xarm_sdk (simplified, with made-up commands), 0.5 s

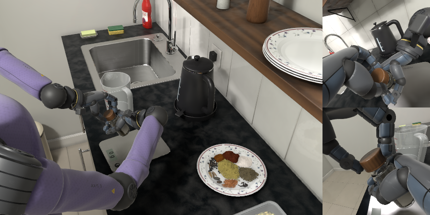R 504 -118 98, -52 59 -61, 75 66 -1, 0, tips 17 29 103, 26 38 103, 7 38 103. L 508 -125 167, 23 -29 -93, -94 17 -29, 30, tips 17 -17 106, 26 -63 107, 7 -63 107. Camera -152 -634 810, 72 34 -61, 42 -91 -1
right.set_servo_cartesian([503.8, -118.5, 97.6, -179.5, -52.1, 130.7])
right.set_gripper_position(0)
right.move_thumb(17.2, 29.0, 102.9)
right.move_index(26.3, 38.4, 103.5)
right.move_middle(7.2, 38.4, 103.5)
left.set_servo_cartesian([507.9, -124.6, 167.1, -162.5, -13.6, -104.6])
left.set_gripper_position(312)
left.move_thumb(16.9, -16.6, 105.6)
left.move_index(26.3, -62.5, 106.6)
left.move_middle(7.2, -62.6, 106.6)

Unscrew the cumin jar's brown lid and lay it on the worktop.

right.set_servo_cartesian([505.2, -119.4, 98.0, -180.4, -51.9, 129.9])
right.move_thumb(17.1, 41.9, 99.3)
right.move_index(26.3, 35.2, 103.3)
right.move_middle(7.2, 31.4, 98.5)
left.set_servo_cartesian([507.6, -123.2, 170.6, -168.7, -18.6, -81.9])
left.set_gripper_position(164)
left.move_thumb(18.5, -38.8, 99.5)
left.move_index(26.3, -46.6, 101.5)
left.move_middle(7.2, -53.6, 104.5)
